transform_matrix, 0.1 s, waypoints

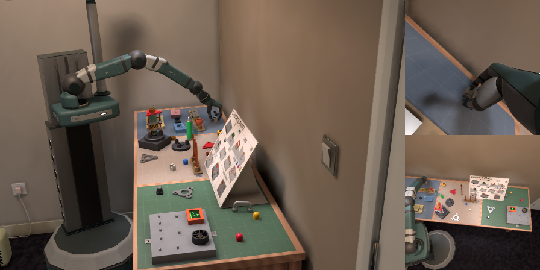R 170 744 18, -8 2 -100, 29 96 0, 15, tips 15 26 125, 15 67 125, 7 43 74. Base. Camera 2250 -487 867, -82 45 -36, 49 87 -4
matrix: -0.955 0.285 -0.085 0.170 0.284 0.958 0.024 0.744 0.088 -0.001 -0.996 0.018; gripper: 0.015; thumb: 0.015 0.026 0.125; index: 0.015 0.067 0.125; middle: 0.007 0.043 0.074
base: 0.000 0.000 0.000

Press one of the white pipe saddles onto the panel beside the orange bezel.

matrix: -0.954 0.287 -0.083 0.170 0.286 0.958 0.024 0.744 0.086 -0.001 -0.996 0.018; gripper: 0.006; thumb: 0.015 0.033 0.125; index: 0.015 0.063 0.126; middle: 0.006 0.044 0.074
